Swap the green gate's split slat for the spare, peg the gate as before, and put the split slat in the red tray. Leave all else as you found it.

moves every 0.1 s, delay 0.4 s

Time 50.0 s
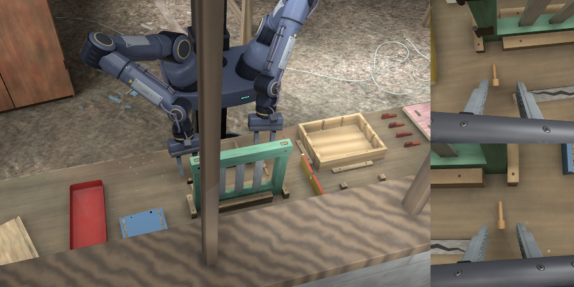C545 R483774481510595469405500468042e414681527 L548764497502594466400499490041e571649561

hold
hold
R501507501500501500495 L500507501500500500496
R502515501500502500492 L500515501500500500493
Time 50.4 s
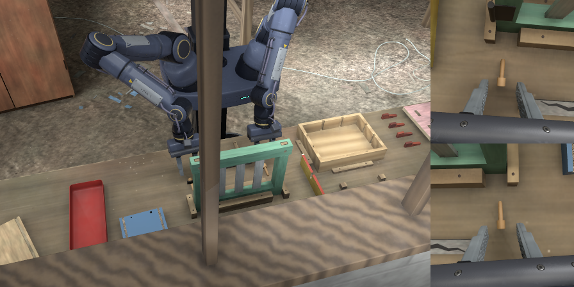C545 R482774481510595469405500468042e414681527 L549774498509595469403500475041e563652555

R502520501500502500500 L500520501
R502519501500502500500 L500518502500500501500
R501516501500501500491 L500515502
R501512501 L501512502
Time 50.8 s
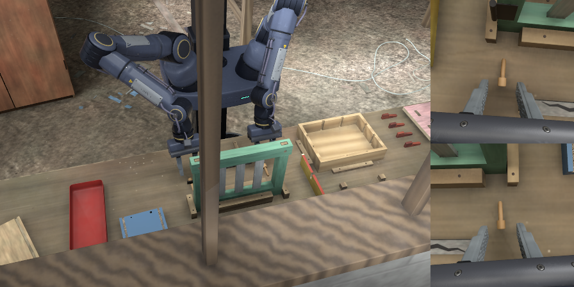C545 R483774481510595469405500468042e414681527 L550774498509594468403500474041e562653555

R501507501 L500507501500501500500
hold
hold
R500499501500500500468 L501499501500500500466
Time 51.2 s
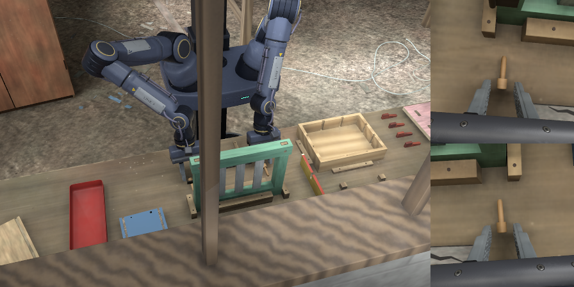C545 R483782481510595469404500471032e415686523 L550782498508595469403500474034e557657551

R500499501
hold
hold
hold
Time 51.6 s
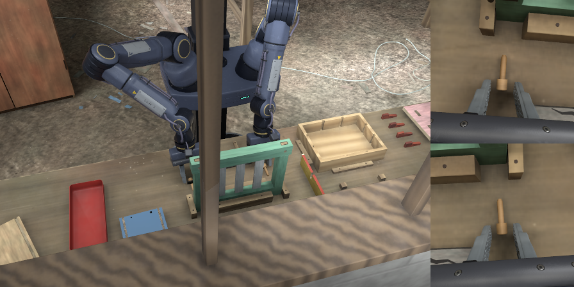C545 R483784481510595469404500471032e415688522 L549784498508595469403500475034e556658550

hold
hold
hold
hold
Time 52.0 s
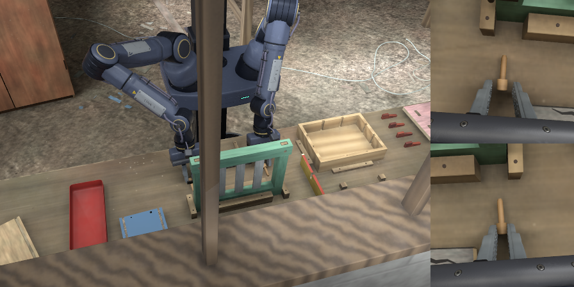C545 R483784481510595469404500471014e415688523 L549784498508595469403500475022e556658550

hold
hold
R501499501 L501500501
L501501501
hold
R501499501
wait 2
R501489501 L501490501
R501478501e499487507 L501479501
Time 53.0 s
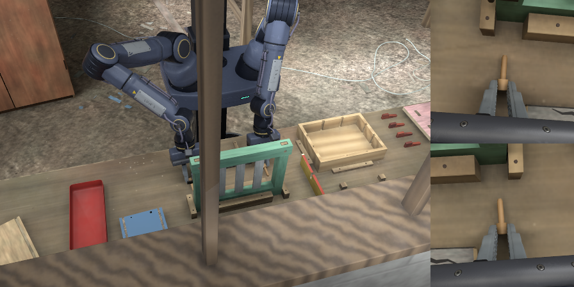C545 R483784481510595469404500471014e415688522 L549784498508595469403500475014e556658550

R501464501499500500500e499478512 L501465500499500500500
R501456500498500500500e499473516 L501457500e527479523
R502450499498501500500e500470519 L501451499498499500500e526478527
R503448497497501500500e501471520 L502448497497499499500e523479529
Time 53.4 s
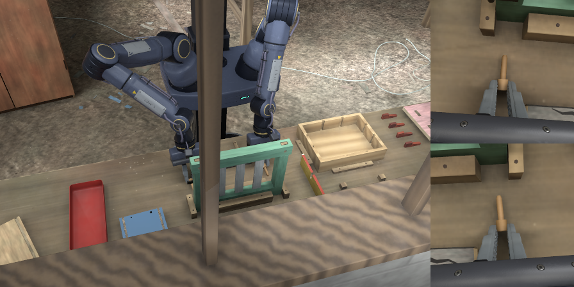C545 R483783481510595470404500471014e415687523 L550783498508595469403500475014e557658550

R503446496496502499500e502471521 L502446496496500499500
R503447496496502499500e502473521 L502447495496500499500
R503448496496501499500e503476521 L502449495496499499500
R504450495496501499500e504479519 L502450495496499499500
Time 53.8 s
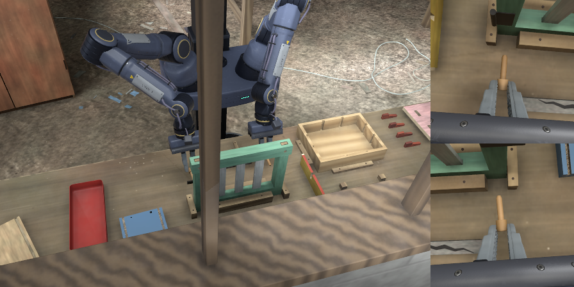C545 R484767481510594468404500471014e415676529 L550767498508594468403500475014e566649559

R504458493497501499500e504486512 L503458493497500499500
R505467489498501499500e504493504 L504467489498500499500
R505481485e505501494 L505482484
R505494484e505506488 L505494484
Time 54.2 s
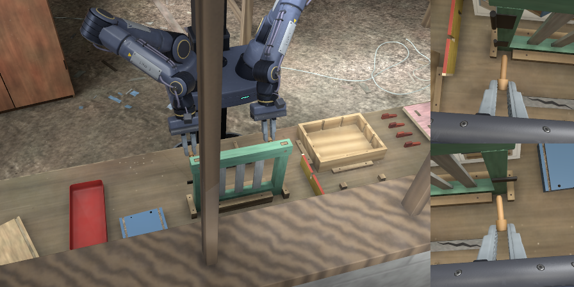C545 R485745479510592462404500473014e415665538 L550745495510592462403500474014e573642572

R503499490e503505490 L503499490
R501499497e501502496 L501499497499500500500
Re500500499
R500499502499500500500
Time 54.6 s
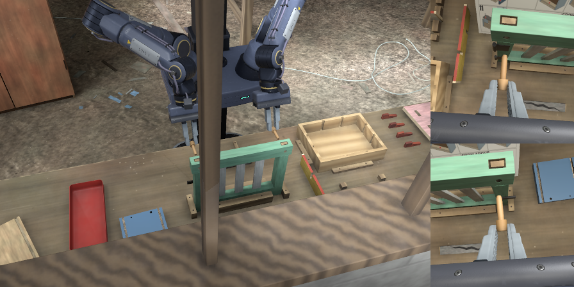C545 R487732474511591459403500474014e417661541 L552732491511591460403500474014e576640576

hold
hold
R501500501
R501501499500501500500 L501499499
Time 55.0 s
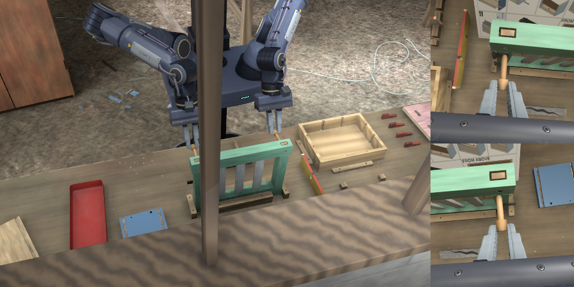C545 R487732471511591459403500474014e418662539 L552732488511591459403500474014e575641574

R501502497499502500500 L502498497501500501500
R501502497 L502498496
R501501497498501500500 L502498495501501500500
R502500496 L501499496
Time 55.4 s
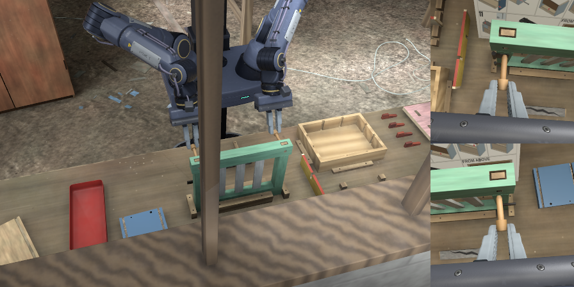C545 R487732471511590459403500474014e418662539 L552732488511591459403500474014e575641574

R502499495 L502499495500500500500
R502499495 L502499495
R501499495501500500500 L502499495
R501499496502500500500 L501499496501500501500
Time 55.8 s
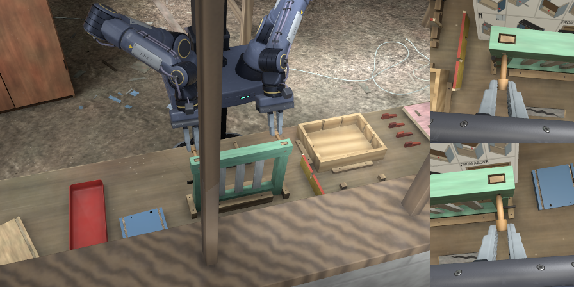C545 R487733469510590457403500477014e418663538 L553731486510591461403500475014e576641573

R502498496 L502499496502500501500
R502498496502500501500 L502498496503500501500
R502498496502500501500 L502498496
R502498496502500501500 L502498496502500500500
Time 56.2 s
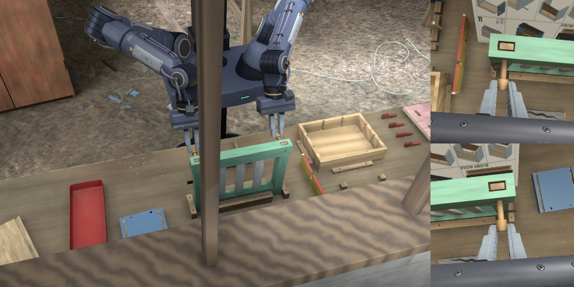C545 R488733467510590458403500476014e419663536 L554731483510591461403500475014e576642571

R502498496502500501500 L502498496502500500500
R502498496502500501500 L502498496502500501500
R502498496 L502499496
R502499496501500500500 L502499495
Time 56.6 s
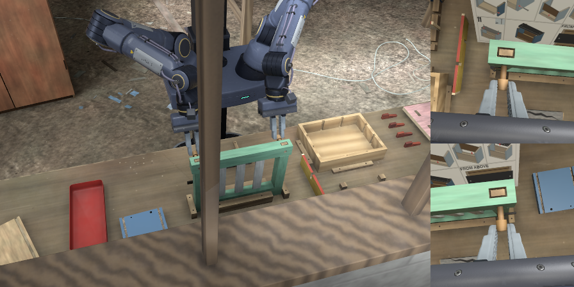C545 R489732465509591460403500477014e420665533 L554731481509593464403499474014e576644569

R501499495 L502499495
R501500495 L502500495
R502500496e501507494 L502500495
R502500495 L502500495
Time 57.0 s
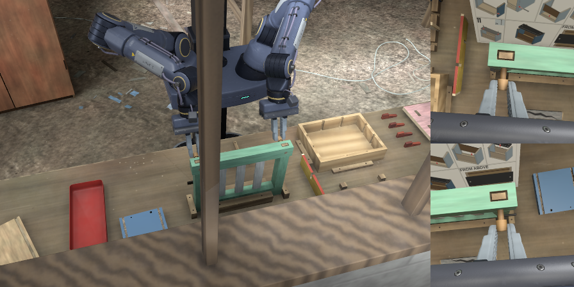C545 R489732463508592463403499476014e422666531 L555731479508594466403499475014e577645567

R502500495 L502500495
R502500495 L502500495
R502500495 L502500496
R502500495 L502500496
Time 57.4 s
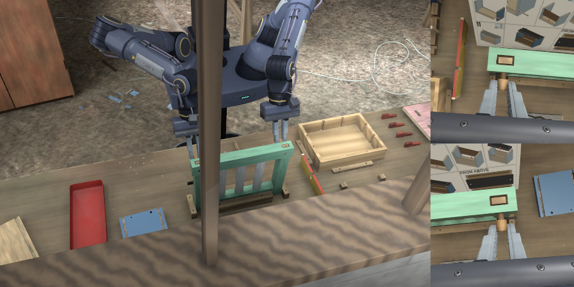C545 R490732460509593463403500477014e423668529 L555731477508594466403499475014e577646565

R502500495 L502500495
R502500495 L502500495
L502500496500500500500
hold
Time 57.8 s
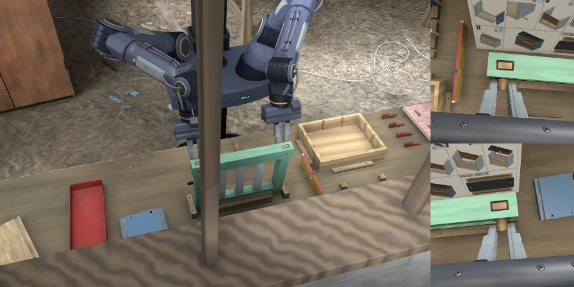C545 R491732458509593463403500476014e424669527 L556731474508594466403499475014e577648563

hold
hold
R501500500500500500500 L501500500500500500500
hold
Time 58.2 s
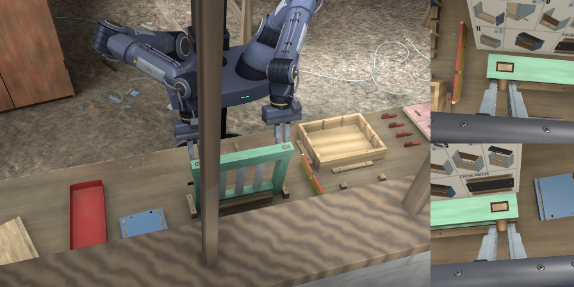C545 R491732457508593464403500476014e425670526 L556731474508594467403500475014e576649562

hold
hold
R501499501500500500500 L501499501
hold
hold
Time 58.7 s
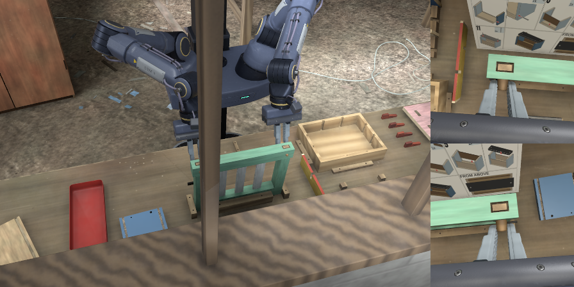C545 R491732457508593464403499476014e425670526 L556731474508594468403500475014e576649562

hold
R501499501 L501499501
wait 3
R501499501500500500516 L501499501500500500516
R501500499499500500500 L501500499
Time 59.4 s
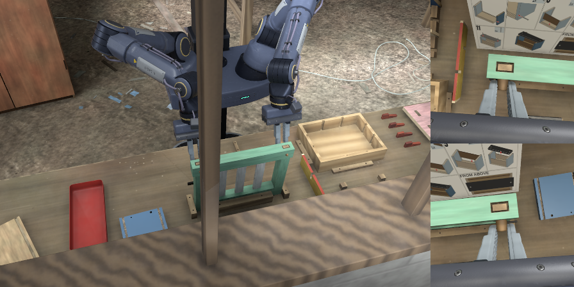C545 R491732458508593465403499476014e425669526 L556731474508594467403500475014e577648562

R501500496498500499500 L501500497499500500500
L501500498
L501500499
hold
R501499501
hold
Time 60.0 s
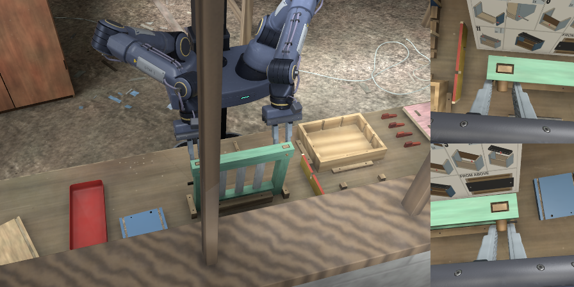C545 R491732458508593464403499476014e425669527 L556731473508594467403500475030e576649562

R500500502 L501499500
R500500504 L500500501
R499499506 L500500503
R499499507 L499500506
R498500509 L498500509
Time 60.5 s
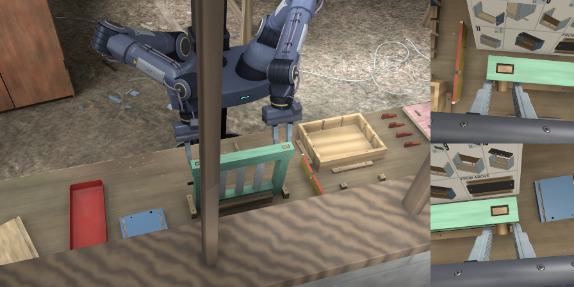C545 R491732456509593463403500476030e425670526 L556731473508594467403500475030e576649562

R498500510 L498500511
R498500510 L498500510
R499500507 L499500507
hold
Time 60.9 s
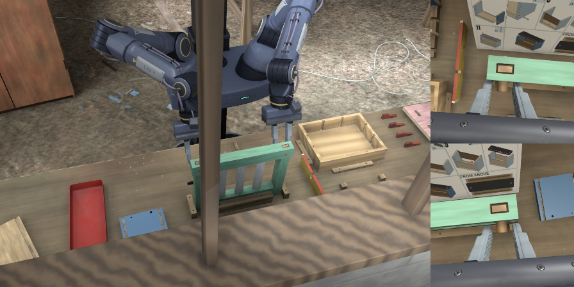C545 R490733458509593463403500476030e424669527 L556731474508594467403500475030e576648563

L501499502
hold
hold
hold
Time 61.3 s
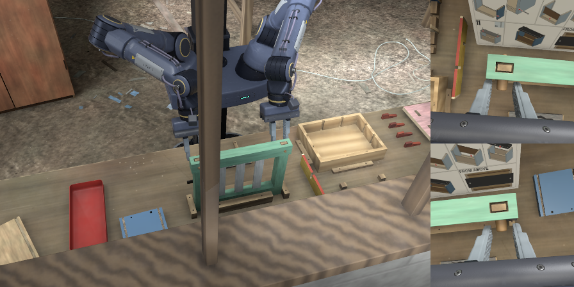C545 R489733461509593463403500476030e423667530 L555732477508594467403500475030e576647565

R498495512500499500500 L502494508500500500504
R496492523500497500503e491492515 L504487515500500500512
R497495531499492500500e485493520 L506478524
R499503532499486499506 L508473530500500500520
R502511526499482499500 L509470534
R505515519499481498510 L509470535500500500517
